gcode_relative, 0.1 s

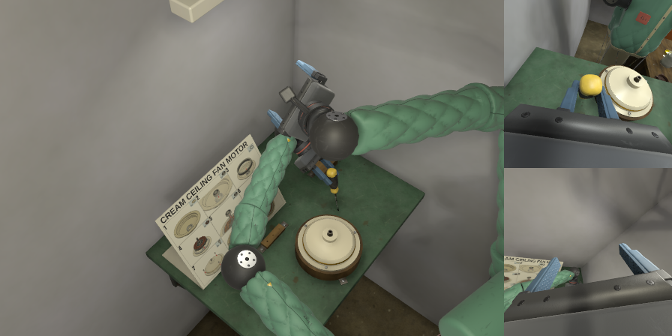R 659 38 1617, 89 -35 -31, -2 -69 72, 110. L 696 -212 1025, -82 -13 -55, -15 99 -1, 33. Camera 117 604 2392, 46 -39 -80, -68 -73 -4

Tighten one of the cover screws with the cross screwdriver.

T1 G91 G1 X0.6 Y0.4 Z-0.2
T2 G91 G1 X1.1 Y0.0 Z-0.6 A0.8 B-3.2 C0.1 S19.9
